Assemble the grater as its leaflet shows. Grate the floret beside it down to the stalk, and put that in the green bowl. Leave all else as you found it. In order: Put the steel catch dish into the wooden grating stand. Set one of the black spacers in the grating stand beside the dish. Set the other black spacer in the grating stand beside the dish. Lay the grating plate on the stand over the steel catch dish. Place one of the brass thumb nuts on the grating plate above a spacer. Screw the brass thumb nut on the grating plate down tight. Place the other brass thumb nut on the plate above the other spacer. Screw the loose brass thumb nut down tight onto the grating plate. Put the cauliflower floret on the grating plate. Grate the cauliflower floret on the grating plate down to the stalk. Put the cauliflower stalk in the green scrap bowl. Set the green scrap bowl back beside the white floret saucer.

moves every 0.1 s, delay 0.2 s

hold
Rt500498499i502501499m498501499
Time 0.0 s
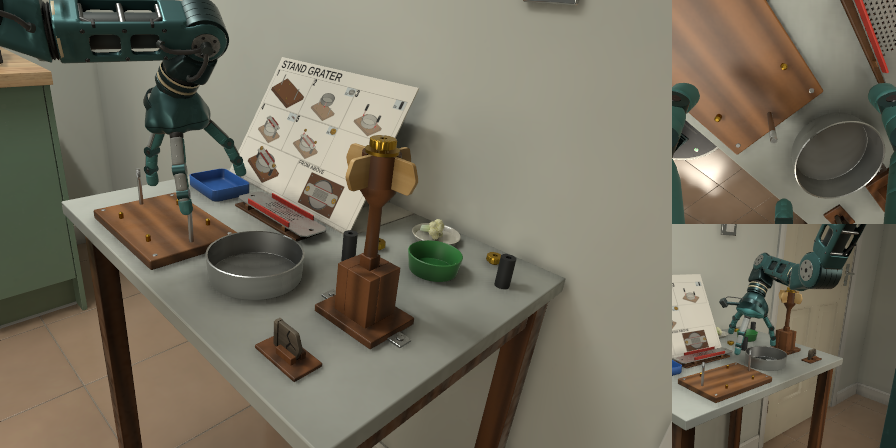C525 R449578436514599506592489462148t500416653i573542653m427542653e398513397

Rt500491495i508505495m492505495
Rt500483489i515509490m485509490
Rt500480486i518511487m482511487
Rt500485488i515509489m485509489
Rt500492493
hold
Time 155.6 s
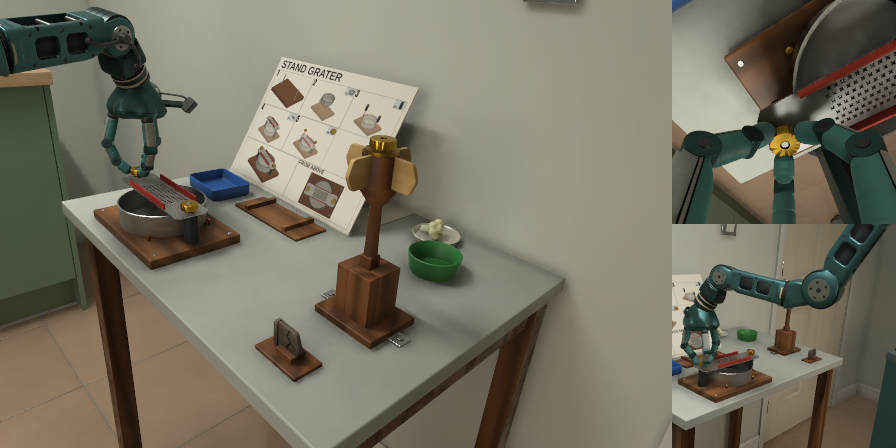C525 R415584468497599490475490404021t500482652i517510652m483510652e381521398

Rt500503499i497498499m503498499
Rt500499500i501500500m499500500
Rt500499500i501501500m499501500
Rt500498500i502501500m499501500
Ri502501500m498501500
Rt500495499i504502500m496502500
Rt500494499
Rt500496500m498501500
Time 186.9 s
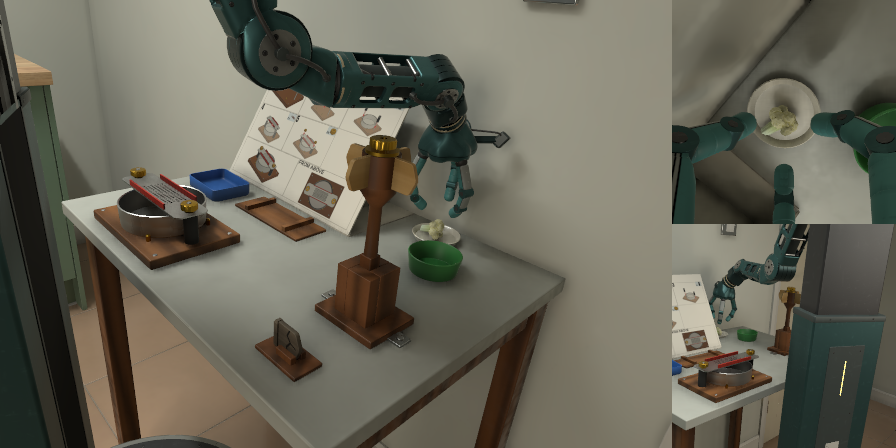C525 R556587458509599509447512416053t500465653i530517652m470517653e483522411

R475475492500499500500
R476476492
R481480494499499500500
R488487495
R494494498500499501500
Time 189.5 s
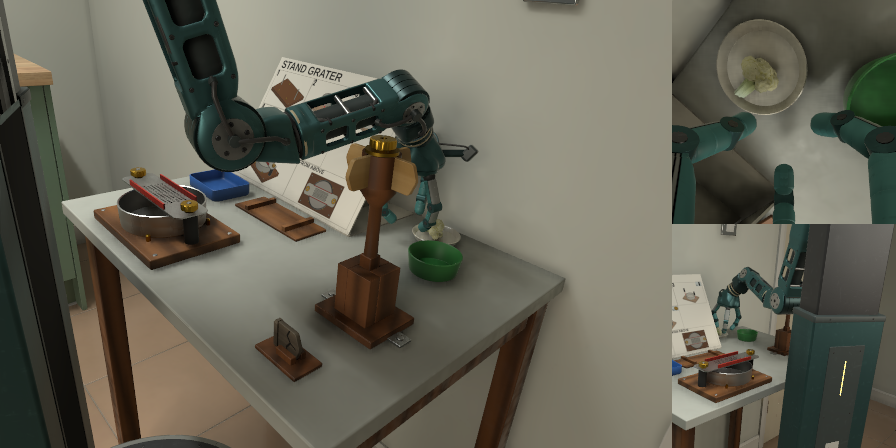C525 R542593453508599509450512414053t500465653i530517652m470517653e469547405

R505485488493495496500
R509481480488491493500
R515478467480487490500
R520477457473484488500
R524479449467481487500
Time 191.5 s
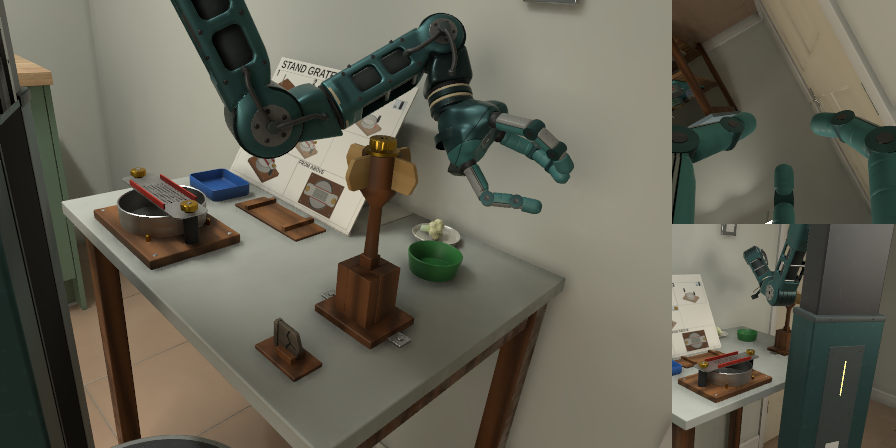C525 R573552394576535445556422527053t500465653i530517652m470517653e481543408

R505501509478476529500
R502505512480475531500
R499509517482474533500
R495514520483473535500
R492517525486472537500
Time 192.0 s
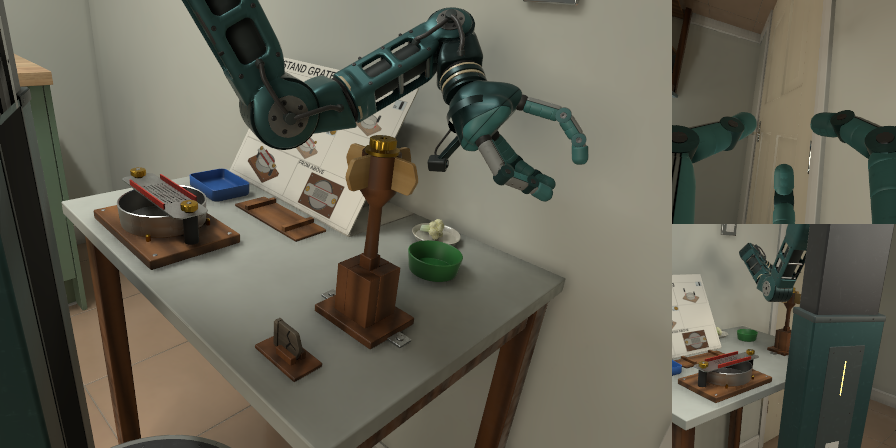C525 R575553400572558462558479578053t500465653i530517652m470517653e487540411

R488520529489472538500
R485522535492470538500
R483524541494468538500
R482524547498466535500
R482524552501465532500
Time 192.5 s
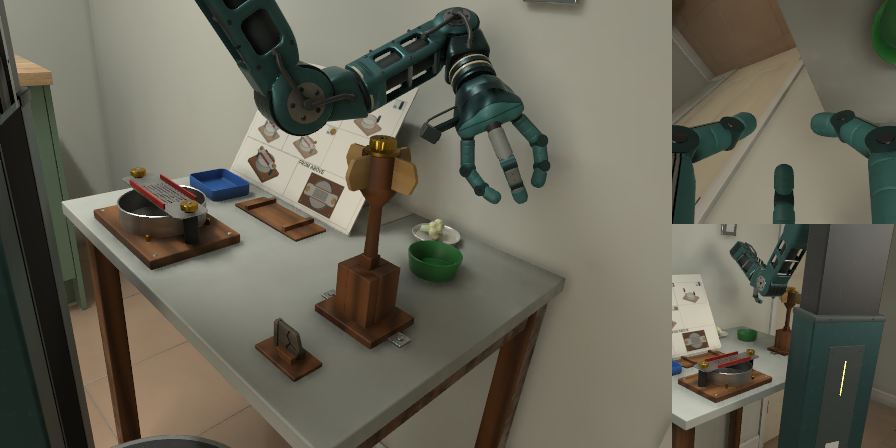C525 R569563414543587476516519597053t500465653i530517652m470517653e490537416

R483524557505465527500
R485523560509465523500
R488524558511468517500
R491525553512473512500
R493525543510479508500
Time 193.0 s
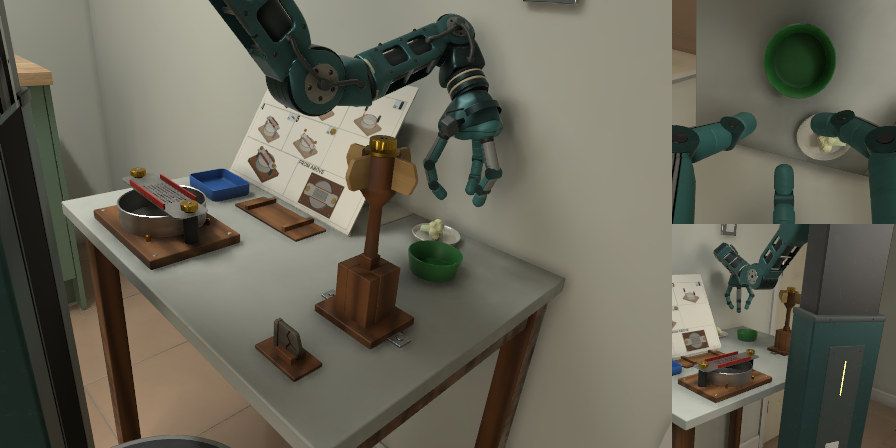C525 R558577445501600497445503583053t500465653i530517652m470517653e494531425

R496522531508485505500
R498518518506491502500
R499514509
R500508503502499500500
hold
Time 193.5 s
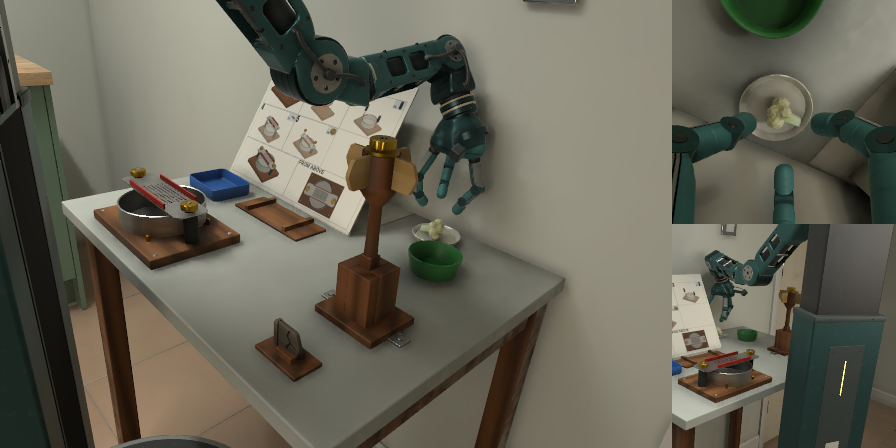C525 R556587460492599508427489567053t500465653i530517652m470517653e494529428

hold
R500500499
hold
R500503499
R500507500
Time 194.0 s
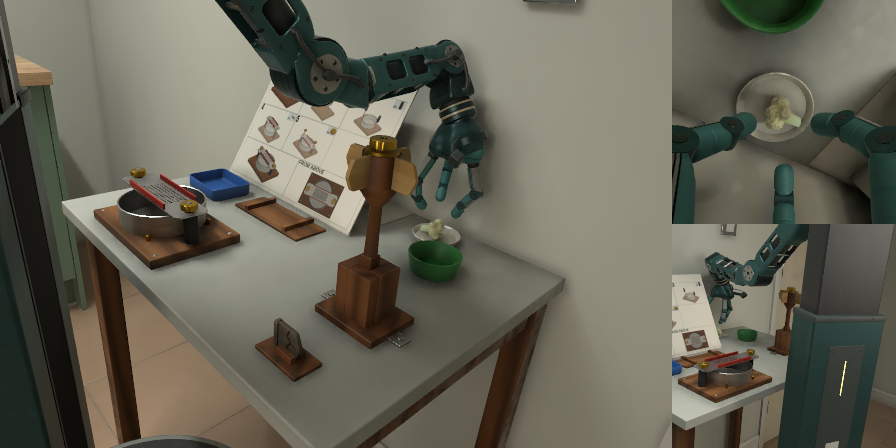C525 R556588460491599509427488567053t500465653i530517652m470517653e494529428

R500514500
R501519500
R501522500
R501521500
R500516500
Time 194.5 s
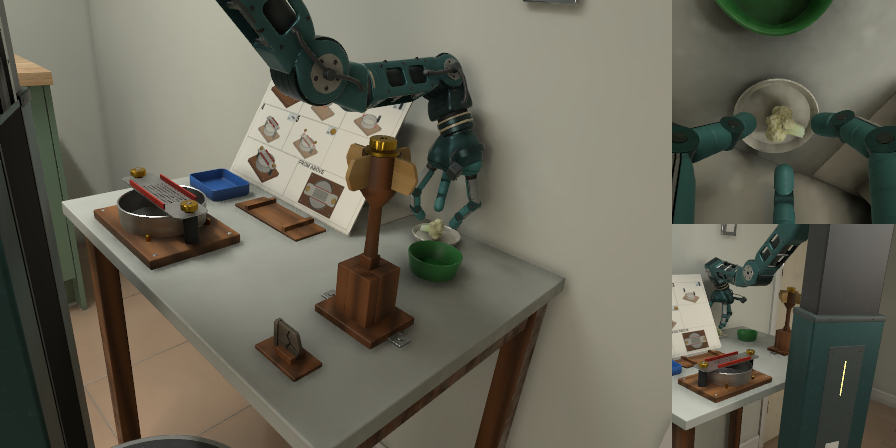C525 R556596460491599509427488567053t500465653i530517652m470517653e495529428

R500510500
R500505500
R500502500
hold
hold
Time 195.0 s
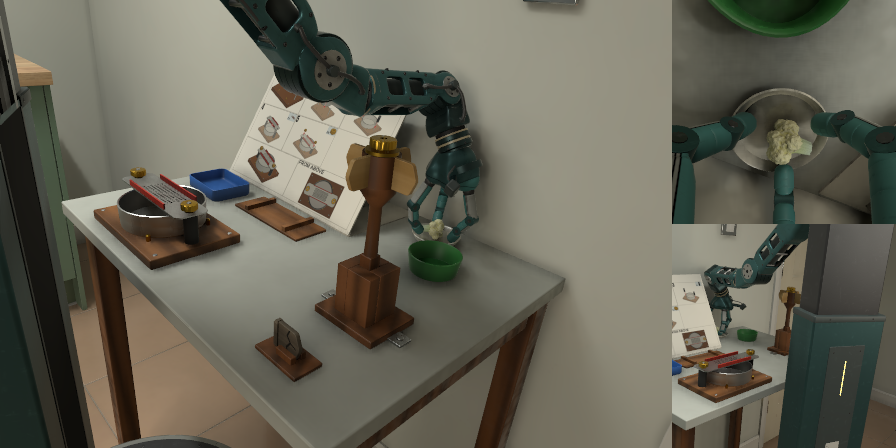C525 R556601460492599509427488567053t500465653i530517652m470517653e496528429

Rt500506500i496498500m504497500
hold
Rt500506500i496498500m504497500
Rt500506500i496498500m504497500
Rt500506500i496498500m504497500
Rt500506500i496498500m504497500
Rt500506500i496498500m505497500
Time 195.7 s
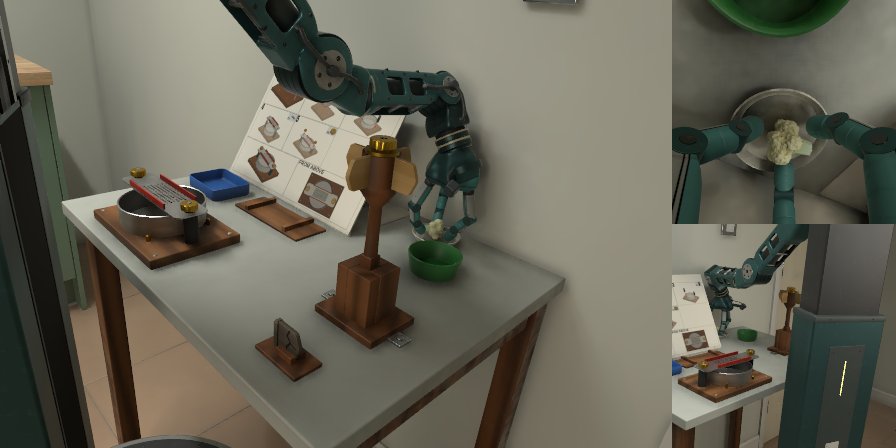C525 R556601460492599509427488567041t500472653i526515652m475515653e496528429

Rt500506500i496498500m505497500
Rt500506500i496498500m505497500
Rt500501500i496498500m501500500
Rt500504498i496498498m504498498
Rt500506497i493496497m508495496
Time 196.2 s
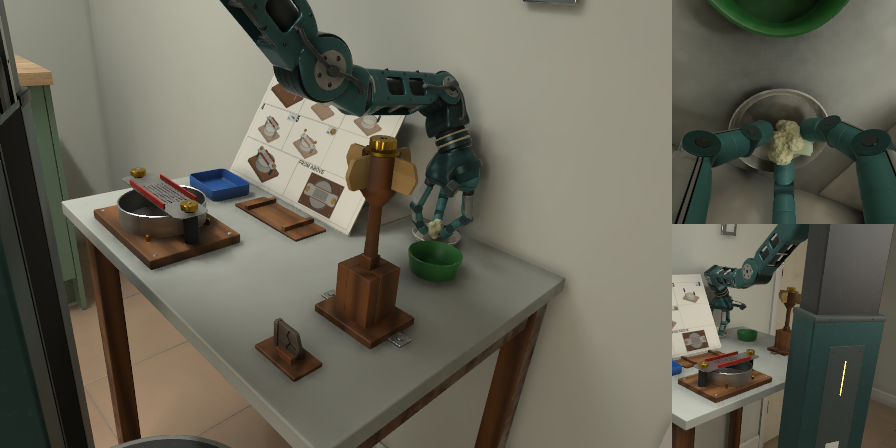C525 R556601460492599509427488567027t500481653i521512653m481511653e496528429

hold
Rm507496497
hold
hold
R500496500
R499492500500499500500
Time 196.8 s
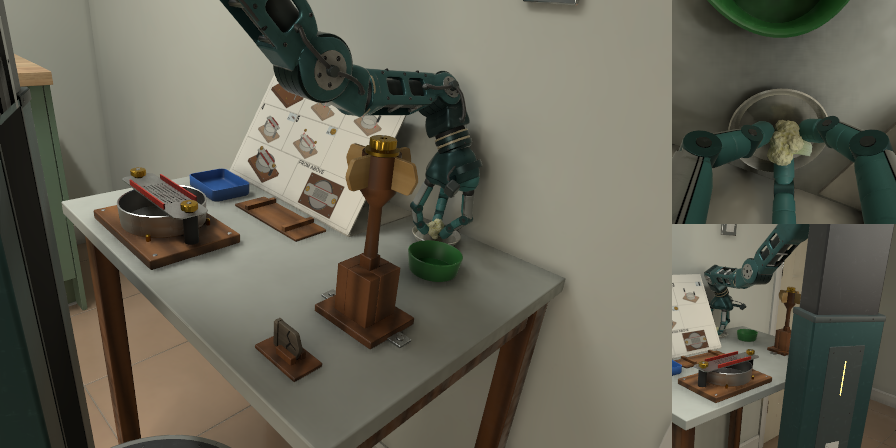C525 R556601460491599509427488567025t500481653i520511652m482510652e496528429

R498487499500497500500
R497482499499494500500
R495476498499488501500
R491473497499481502500
R486473495499472503500
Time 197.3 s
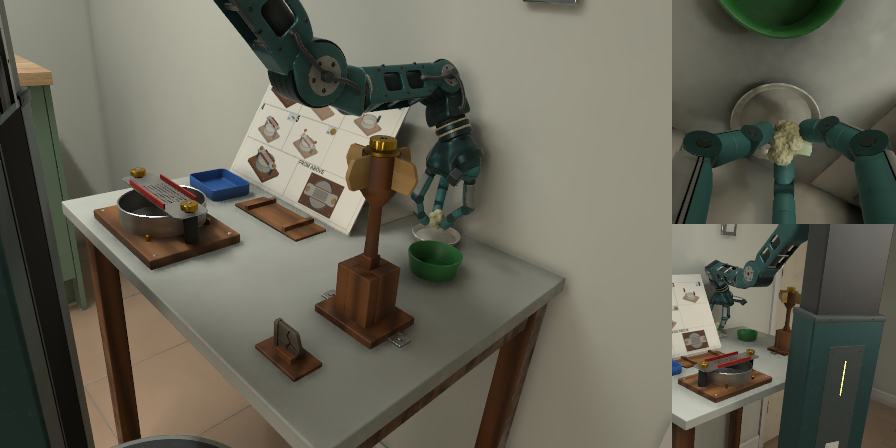C525 R555594460491599507423488563025t500481653i520511652m482510652e494530428

R483474495500465503500
R482476494500461504500
R482479493501461505500
R484482494501466505500
R487486496501472505500
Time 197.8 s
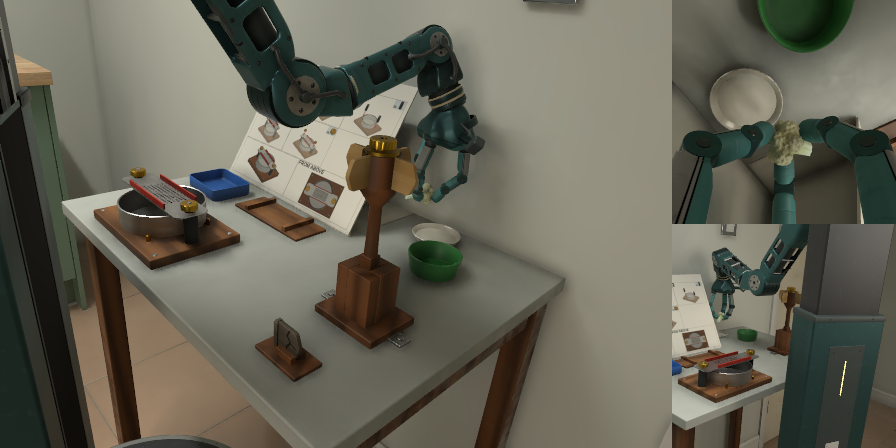C525 R547581457484599500402484513025t500481653i520511652m482510652e487536423

R491490497501480504500
R494494498501488503500
R497498499500494502500
hold
R500500500500500500500
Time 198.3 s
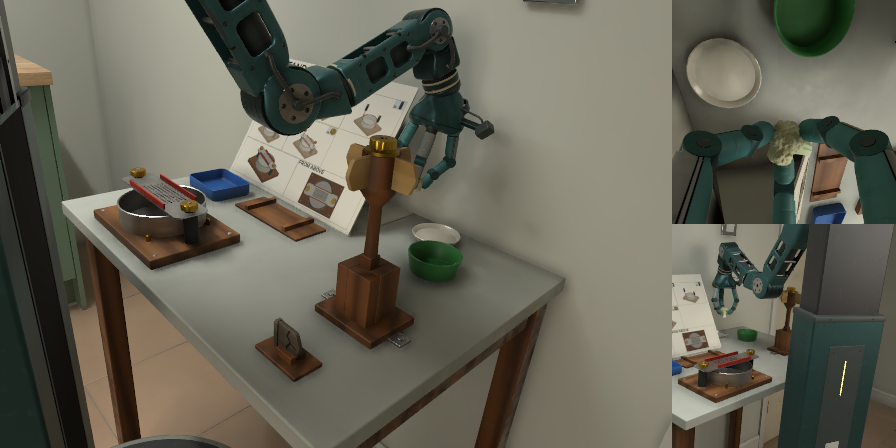C525 R542576455479598494406478475025t500481653i520511652m482510652e486538420

hold
hold
hold
B495500500
B485500500
B473500500
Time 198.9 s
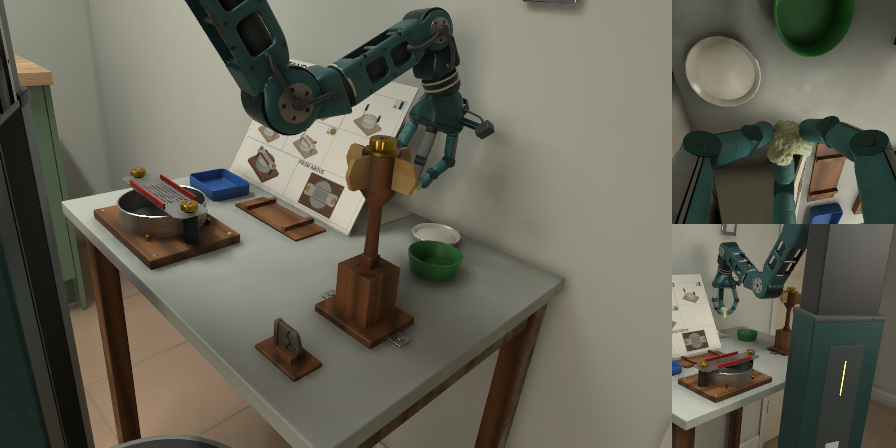C525 R542576455479598494406478475025t500481653i520511652m482510652e486538420

B462500500
Ri494495497m505497498 B453500499
B445500499
B438500499
B433500499
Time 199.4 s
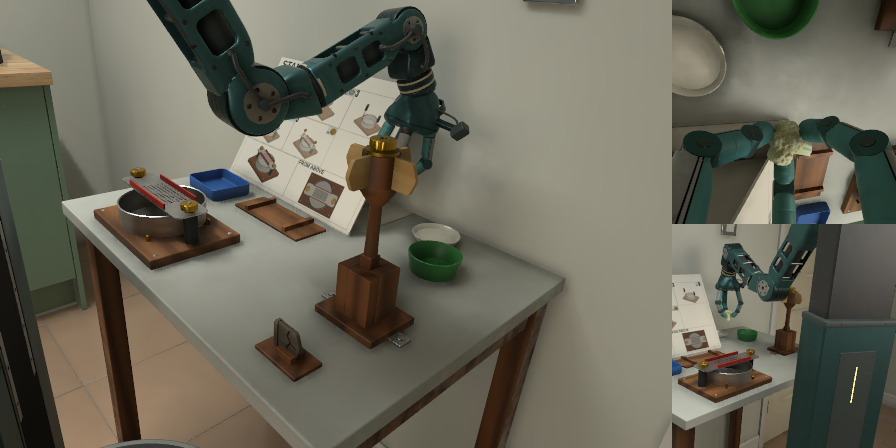C525 R526576449478597494406478475025t500481653i520511652m482510652e467538413

B430500499
B429500499
B429500500
B431500500
B435500499
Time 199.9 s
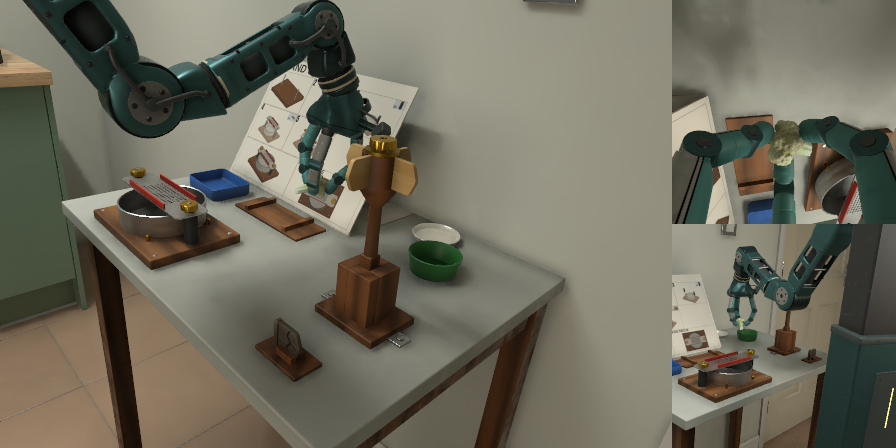C525 R496576439479597494406478475025t500481653i520511652m482511652e440538403

B442500499
B449500499
B458500500
B467500500
B478500500
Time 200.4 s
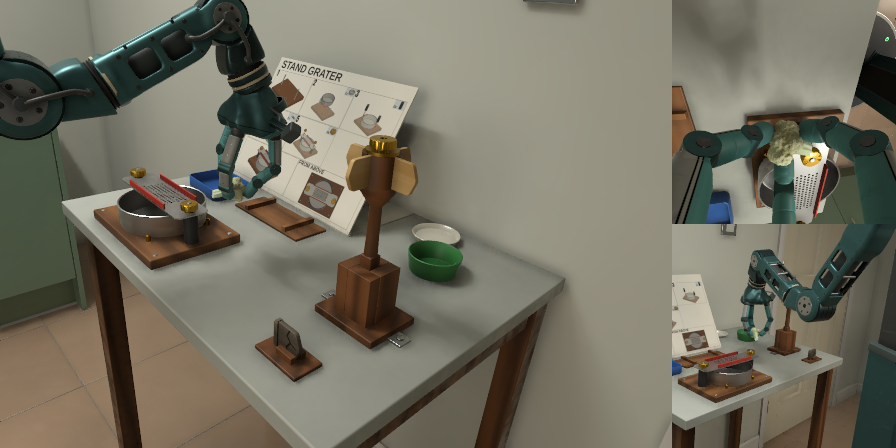C525 R466575428479598494406478475025t500481653i520511652m482511652e410538393

Ri494495497m505496498
Ri494495497m505496498
Ri494495497
Ri494495497
Ri494495497
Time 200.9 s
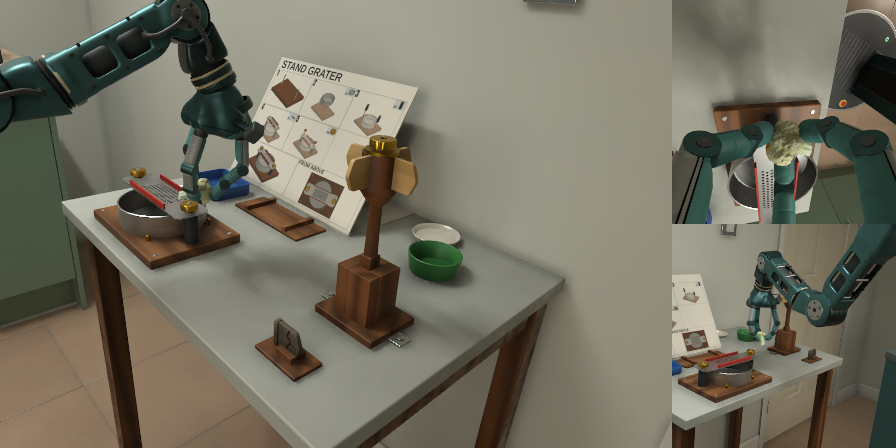C525 R457576425479598494406478475025t500481653i520511652m482511652e401538390

Ri494495497
Ri494495497m505496497
Ri494495497m505496497
Ri494495497m505496498
Ri494495497m505496498
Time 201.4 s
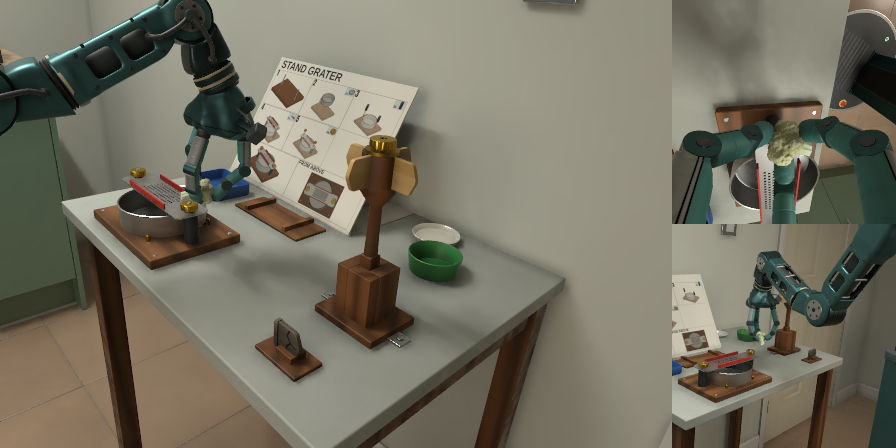C525 R457575425479598494406478475025t500481653i520511652m482511652e401538390

Ri494495497m505496498
R498499501i494495497m505496498
R494500504500498500500i494495497m505496498
R487500510500495500500i494495497m505496498
R478500518500492500500i494495497m505496498
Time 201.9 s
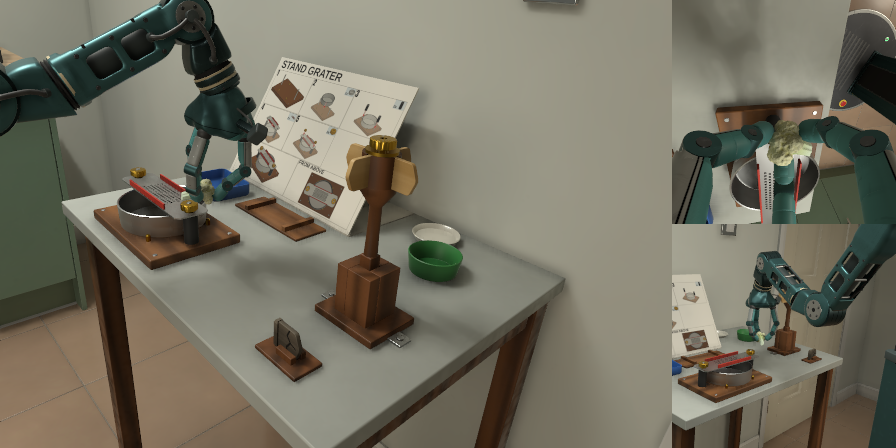C525 R457575425479598494406478475025t500481653i520511652m482511652e401538390

R469499525500490500500t500506497i494495497m505496498
R460499531500487500500i494495497m505496498
R456499533500486500500i494495497m505496498
R460499531500487500500i494495497m505496498
R469500525500489501500i494495497m505496498
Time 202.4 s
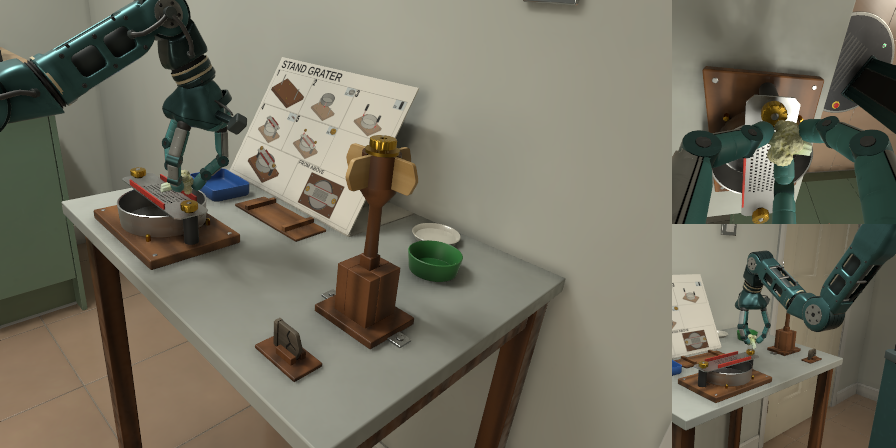C525 R442575436480598490412478459025t500482652i520511652m482511652e392540393

R479500517501492501500i494495497m505496498
R487500510501496501500i494495497m505496498
Rt500505498i494495497m505496497
Ri494495497m505496497
Ri494495497m505496498
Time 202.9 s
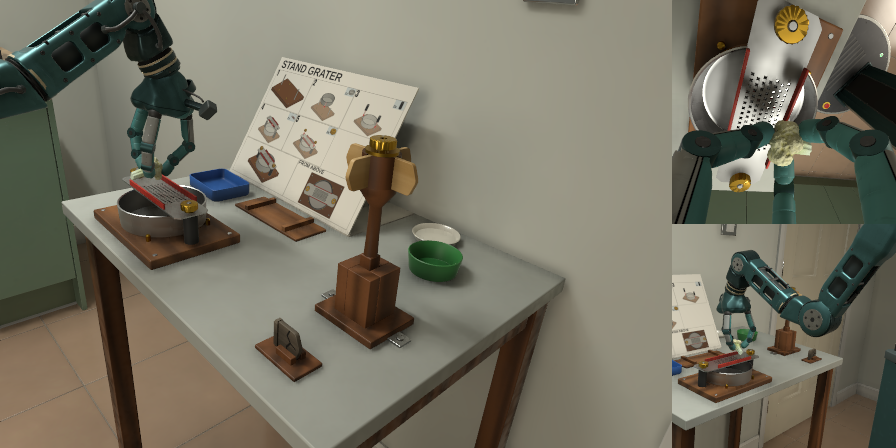C525 R430575446482598488418478447025t500482652i520511652m482511652e388541396

Ri494495497m505496498
R500501501499499501500i494495497m505496498
R500503502498498504500i494495497m505496498
R500506502497497507500i494495497m505496498
R501509501497497509500i494495497m505496498
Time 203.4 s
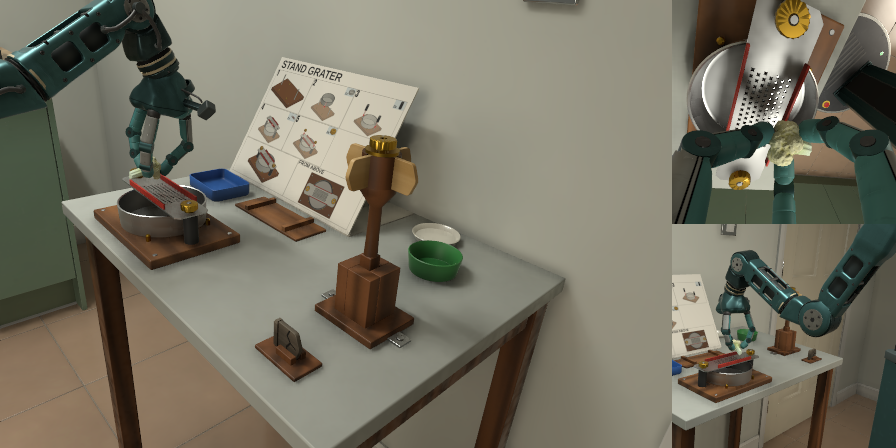C525 R429575446481597488419477446025t500482652i520511652m482511652e388541396

R501511502497497508500i494495497m505496498
R500511501498498505500i494495497m505496498
R500509501i494495497m505496498
R500508500500500501500i494495497m505495498
R500507500i494495497m505495498
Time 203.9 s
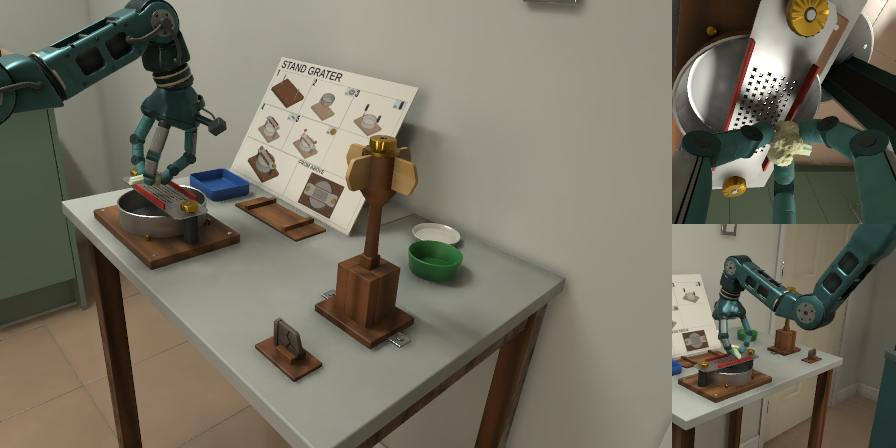C525 R429580447470594481425465444025t500482652i520511652m482511652e392538399

R500505500i494495497m505495498
Ri494495496m505495497
R500501500i494495497m505495497
Rt500503499i496497499m503497499
Rt500501500i499499500m500499500
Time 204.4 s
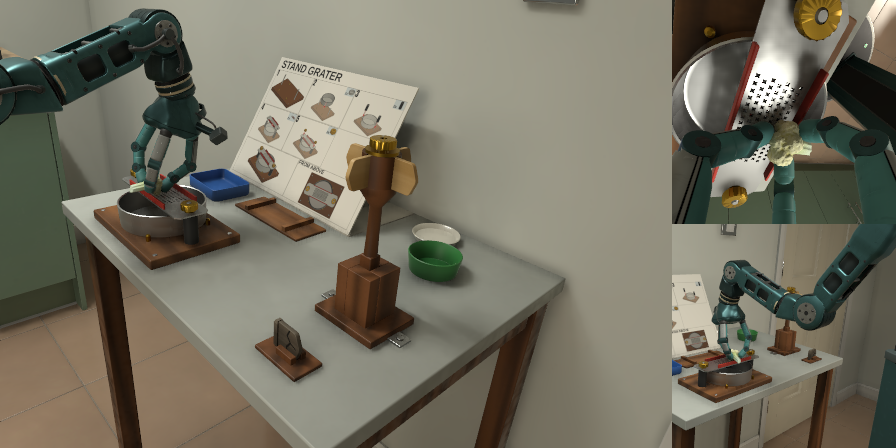C525 R429583447469593481425464444025t500481652i519511652m482510652e392538399

Rt500499500i501500500m499500500
Rt500499500i501501500m499501500
Rt500498500i502501500m498501500
Rt500498500i502501500m497501500
Rt500494500i504502500m496502500
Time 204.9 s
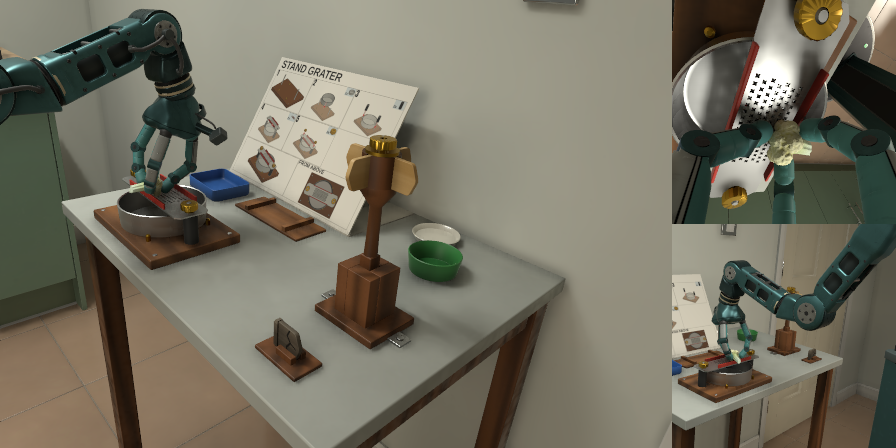C525 R429583447469593481425464444029t500480653i521512652m480511653e392538399

Ri502501500
hold
hold
Rt500498500
hold
hold
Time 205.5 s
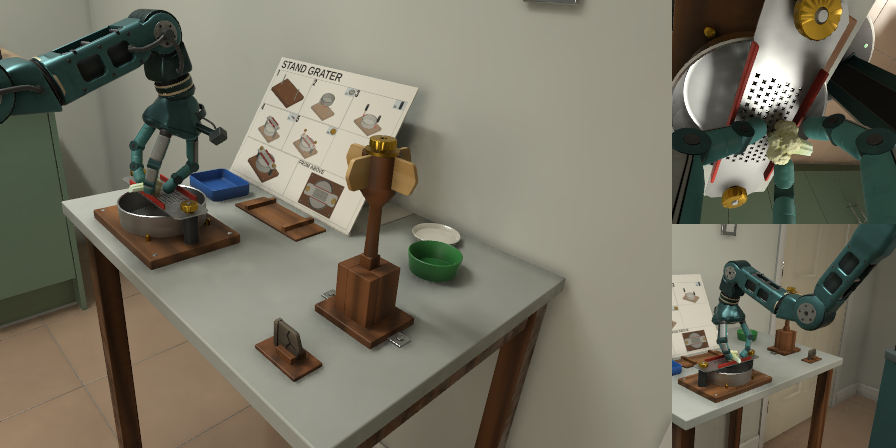C525 R429583447469593481425464444038t500473653i524514652m476514653e392538399

hold
R500496500t500499500
R500492499500501499500
R500487498500503497500
R499484496500507494500t500503500i498499500m503498500
R498480492501513489500t500505500i496497500m504498500
R497479488502519484500t500501500i499499500m502499500
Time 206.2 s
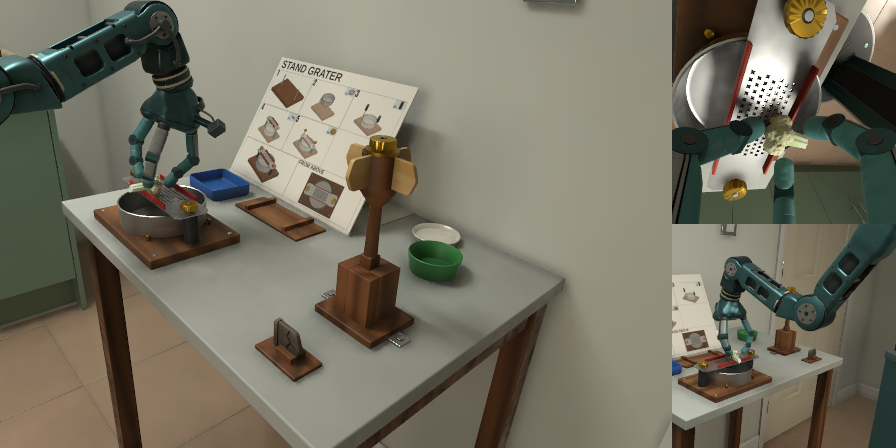C525 R429578446472595483421468448038t500473652i524514652m477513653e391539398

R496483485504526479500t500504499i494496498m506496498
R495487484507532476500t500502500i498499500m501499500
R494491485510536475500t500503499i497498499m504498499
R493494487514537475500t500505499i494497498m506496498
R491497490517537476500t500500501i501500500m499501500
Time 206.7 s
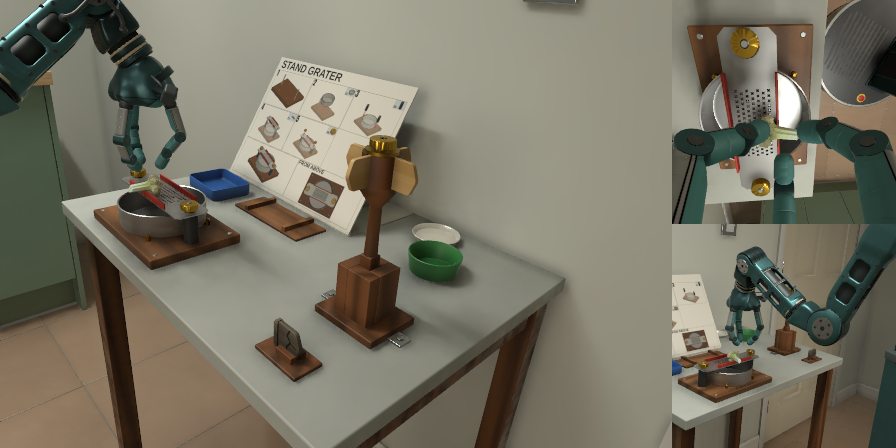C525 R428571440500600497401499484027t500478652i519511652m482511652e382544392

R490499492521537477500t500498501i502501501
R490501494525536479500
R490502495528534480500t500499500
R490503496531533482500
R489505497534531483500
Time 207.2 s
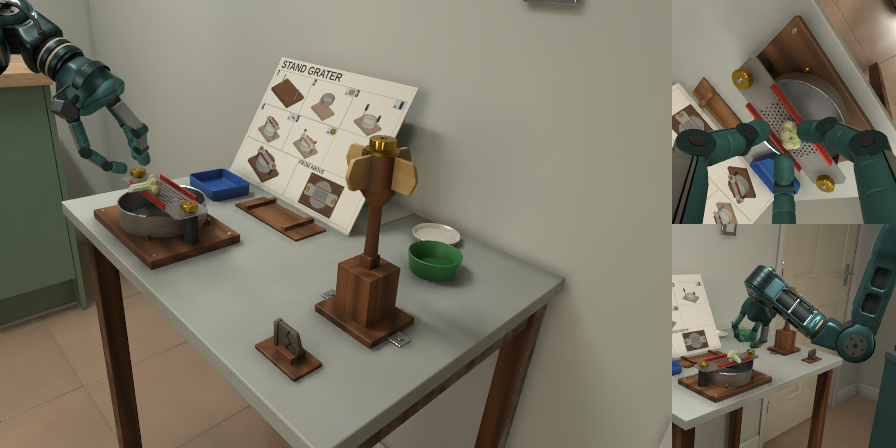C525 R424569436548585520424529558028t500477653i519511652m481511652e367549375

R489509500537527485500
R488513503539524486500
R487518506541521488500
R486521507540517489500
R488522508536512491500
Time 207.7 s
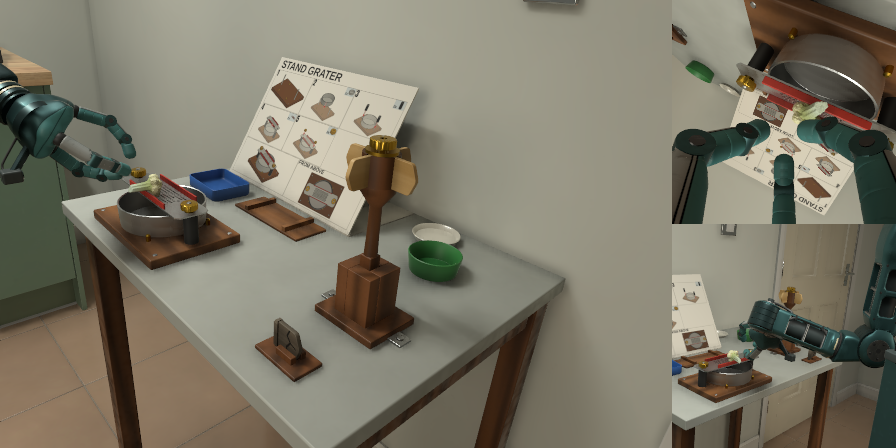C525 R420573436577553534461497592028t500478653i519511652m481511652e364550368

R490519507530509493500
R493513505521505496500
R495508504514503498500
R498504502507501499500
hold
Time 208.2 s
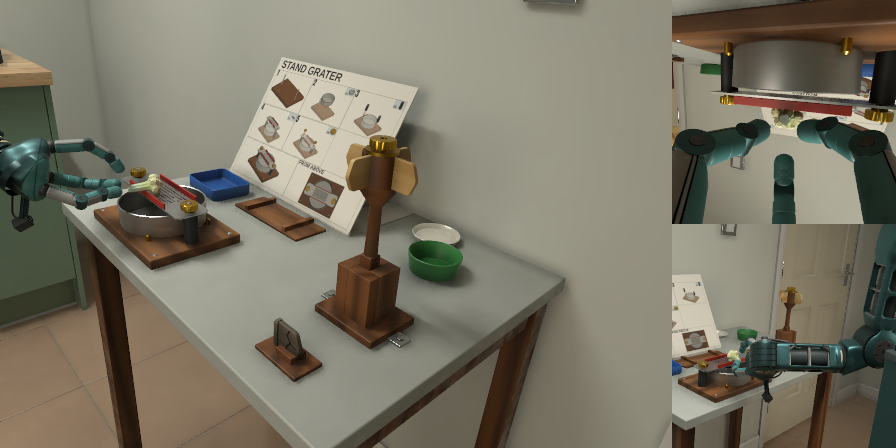C525 R415581440589523540474455585028t500478653i519511652m481511652e364550367

hold
R503501500500498501500
R507502500500495500500
R511504501500493500500
R514505503500492500500
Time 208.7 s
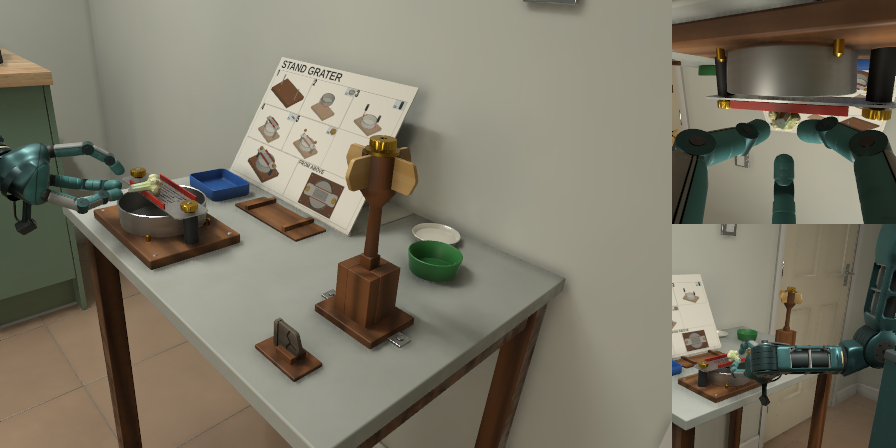C525 R415582440589521541473451583028t500478653i519511652m481511652e364550367

R514505505
R513504505500497500500
R509502505
R506502503
R503501502
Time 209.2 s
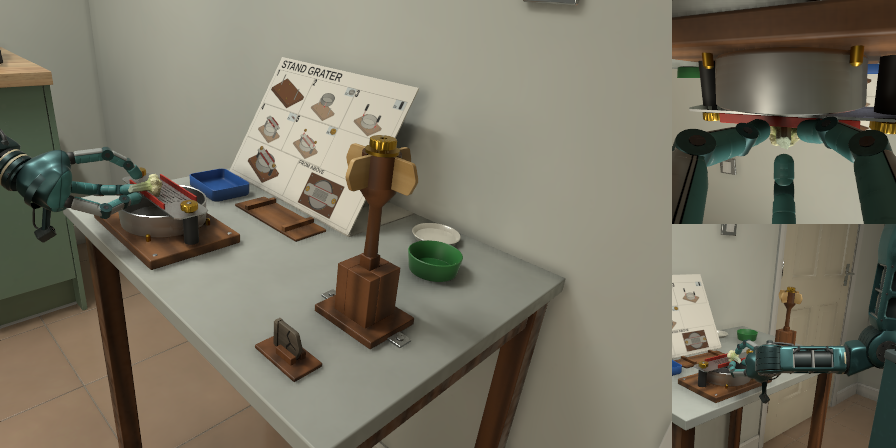C525 R422584442584521549465451580028t500478653i519511652m481511652e364550363

hold
Ri502501502
Rt500503500i501500502m502499501
Rt500505500i496497502m506496501
Rt500505500i498499501m504498500
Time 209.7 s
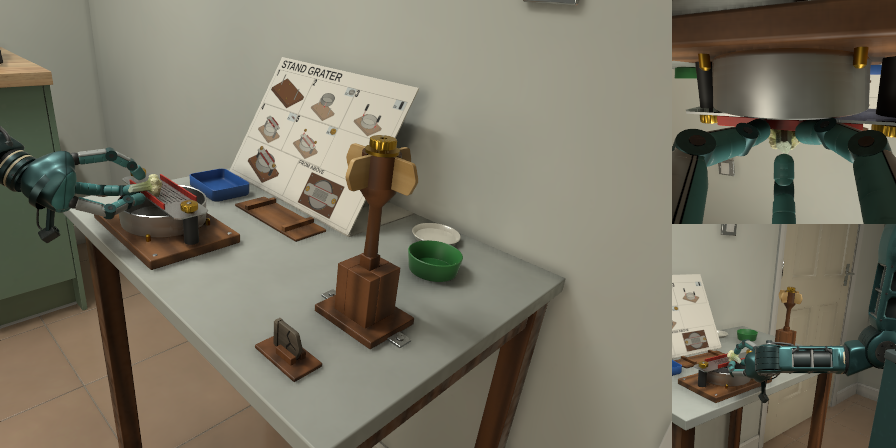C525 R422584443584521550465451580027t500478653i517510651m481511652e364550364

Rt500505500i497498501m505497500
Rt500505500i497498501m505497500
Rt500503499i497499499m505497498
Rt500510495i489493494m514492492
Rt500517491i481489487m522487485
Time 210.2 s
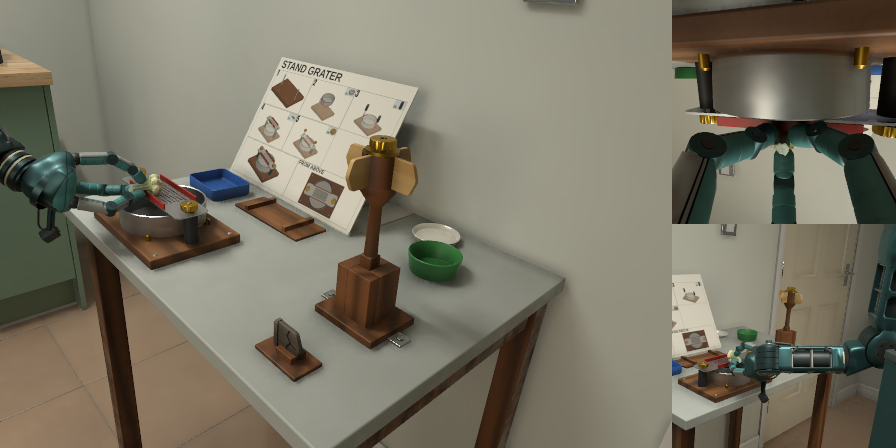C525 R422585443584521550465451580012t500485653i511506652m487507653e364550364

Rt500511494i486492492m515491491
Ri488493493m514492492
Rm513492492
Rt500510495
hold
R500499500
R500497500499500500500
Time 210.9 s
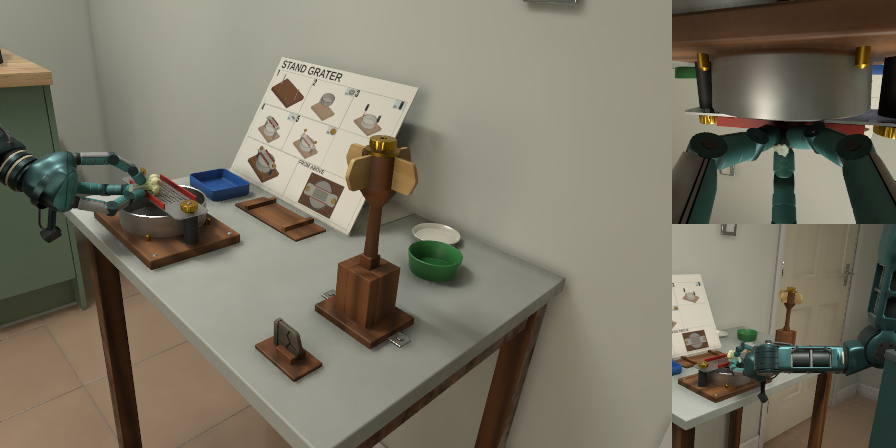C525 R423584443584521550465451580009t500487652i510506651m489507652e364550364

R500494500498500500500
R500490501493499501500
R501487503486497502500
R502486505478494504500
R503487507471492505500t500511495i487492492m515492491
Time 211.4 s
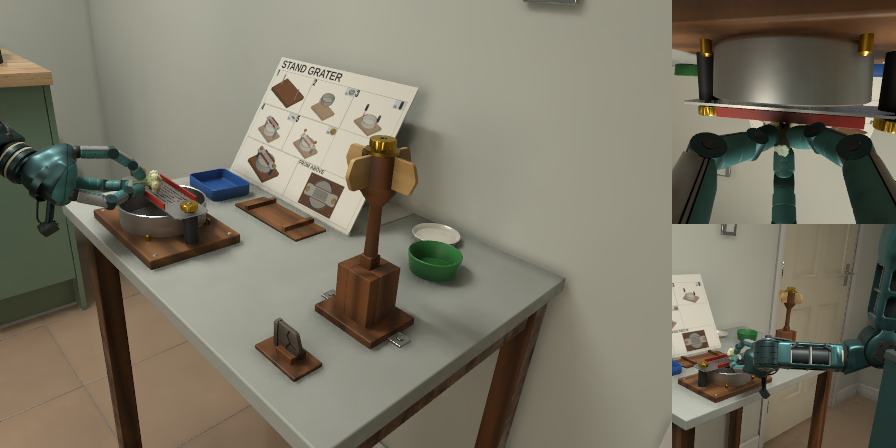C525 R423582443584525549465456583009t500487652i510506651m489506652e364550364

R503489508465488506500t500513493i485491490m517490489
R503492509462484508500t500514492i483490488m519489487
R504494509462480509500t500515492i482489488
R504494510463477510500
R504494509464474511500t500515491i482489487m520488486
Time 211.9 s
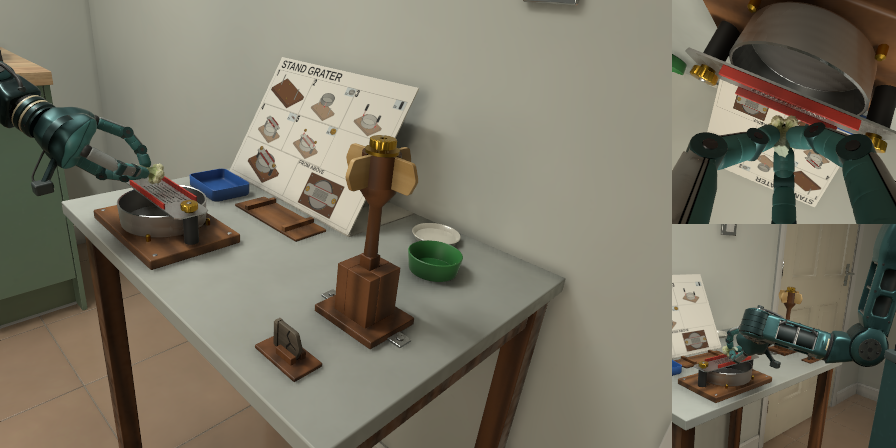C525 R424577447567563540446505584008t500487651i510505650m489506652e366550375

R504494509467472512500i482489487
R505495509469469514500t500510494i488492492m514492491
R505495510472468516500t500511495i487492492m515491491
R505495509475467517500t500512494i486491491m516491490
R504495509479468517500t500513493i485490490m517490489
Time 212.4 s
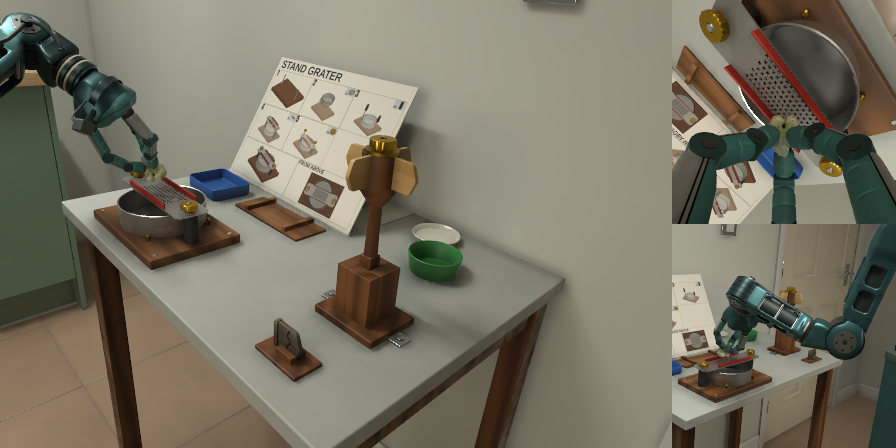C525 R425575451537590522413525542008t500487651i510506650m489506652e369548384

R504496507484471516500t500513493i485490490
R503497506488476513500i486491491m516490490
R502498504492483510500
R501498502495490507500
R500499500498495503500
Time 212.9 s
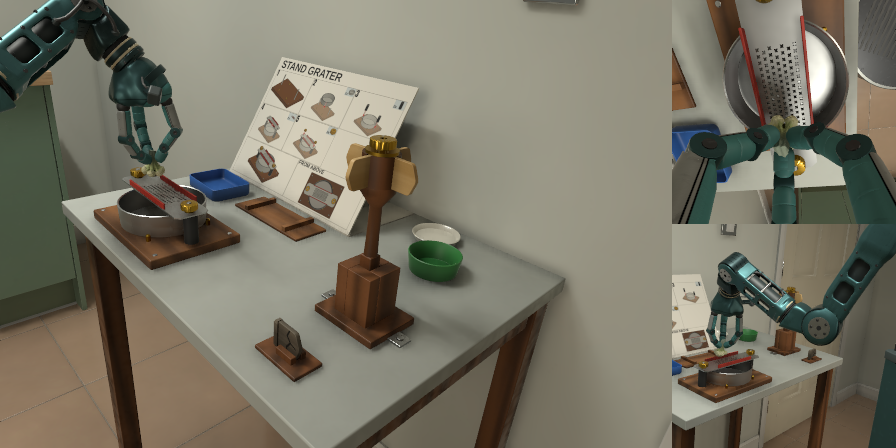C525 R426573455503600502401503487008t500487651i510506650m489506652e380542397

R500499500500498501500
hold
hold
R500502500t500510495i488492493m513492492
R500504499t500507497i492494495m510494494
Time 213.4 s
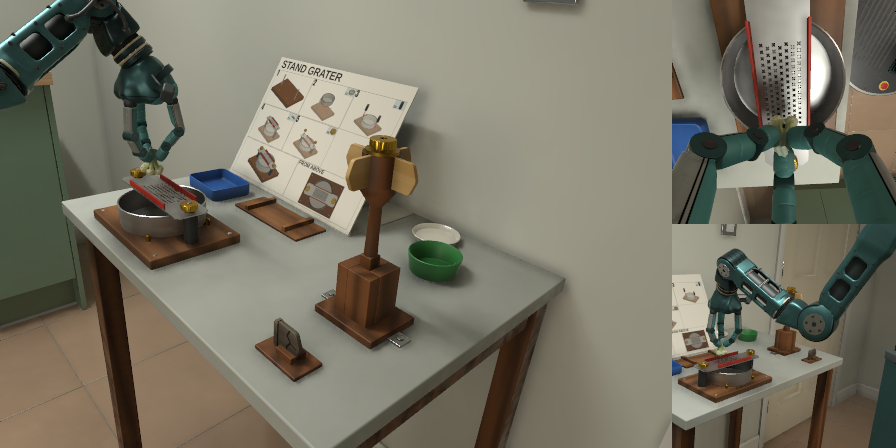C525 R426573455500600500402500482008t500487651i510506650m489506652e381542398

R501505498t500505498i494495497m507495496
R501506498t500504498i496496497m505496497
R501506498t500503499i497497498m504497498
R501507499t500502499i498497498m503498498
R501506500i498497499m502498499
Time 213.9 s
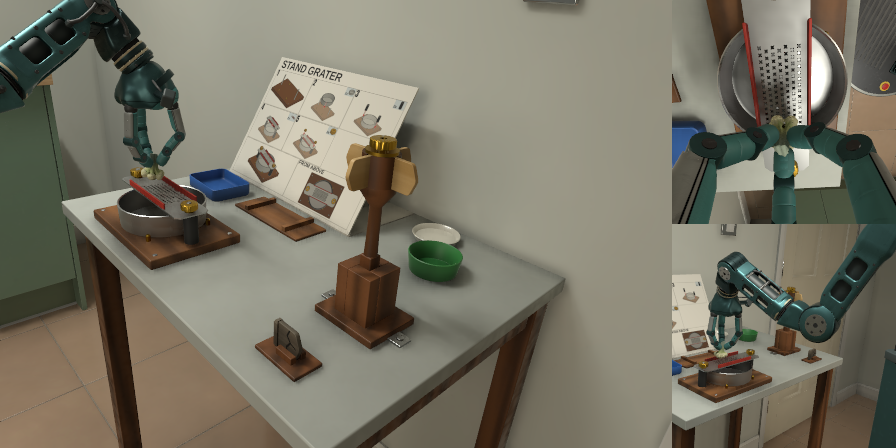C525 R426576455500600500402500482010t500486652i510506651m488507652e381542397

R500506500i499497499m502498499
R499506501i499498499m502498499
R498506502i498497499
R498504502i498497499
R498504501i498497499
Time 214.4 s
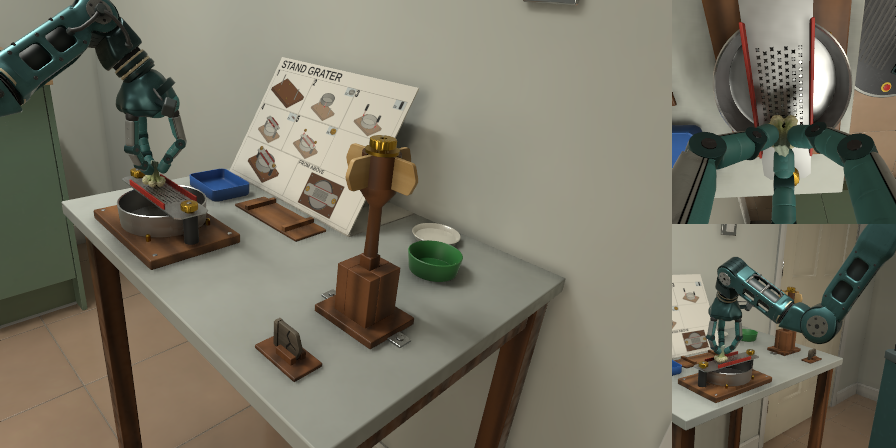C525 R427578455500600500402500482011t500486652i511506651m488507652e380543396

Ri498497499
Ri498497498
Ri498497498
R500503499i498497498
R500502499t500504499i496496498m504497498
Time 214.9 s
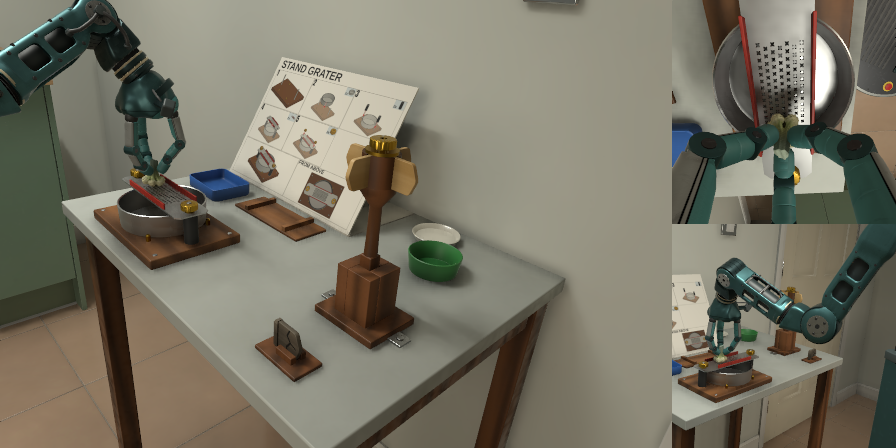C525 R426579456500600501402500482010t500486652i511506651m488507652e380543397

R500499499t500511495i488491493m513492493
R500495499t500518490i479485485m522487485
R500495500t500519489i478485483m524486483
R500497500t500514493i484488489m517489489
Rt500512493i486489490m516490490
